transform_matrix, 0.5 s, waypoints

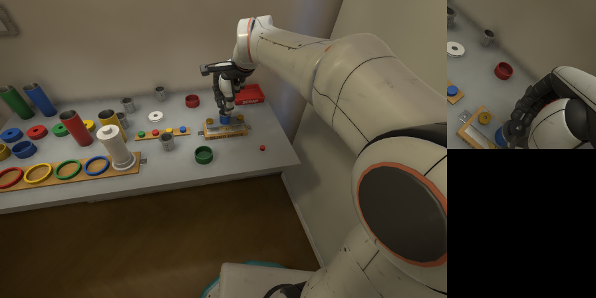R 607 217 117, 0 0 -100, 91 41 0, 24, tips 21 43 176, 33 87 178, 8 89 178, -14 57 86, -30 57 77. Base. Camera 20 165 556, 66 7 -74, 10 -100 0
matrix: -0.410 0.912 0.004 0.607 0.912 0.410 0.001 0.217 -0.001 0.004 -1.000 0.117; gripper: 0.024; thumb: 0.021 0.043 0.176; index: 0.033 0.087 0.178; middle: 0.008 0.089 0.178; ring: -0.014 0.057 0.086; little: -0.030 0.057 0.077
base: 0.000 0.000 0.000

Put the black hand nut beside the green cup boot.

matrix: -0.412 0.911 0.007 0.607 0.911 0.412 0.002 0.216 -0.001 0.007 -1.000 0.120; gripper: 0.010; thumb: 0.023 0.059 0.172; index: 0.033 0.079 0.176; middle: 0.008 0.080 0.174; ring: -0.014 0.058 0.081; little: -0.030 0.059 0.073
